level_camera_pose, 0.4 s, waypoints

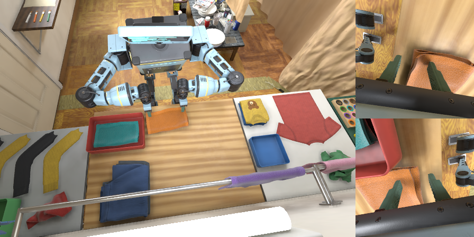R -173 1020 544, 2 99 -10, -17 10 98, 56. L 50 1022 586, 2 100 -9, 18 -10 -98, 56. Base. Camera 1835, 2 90 43, 100 -2 0
R457755386502599490483510598056 L513756396502600491518490402056 B500500500

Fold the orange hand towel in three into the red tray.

R457759387503599485483516597052 L512759396503599486518485403052
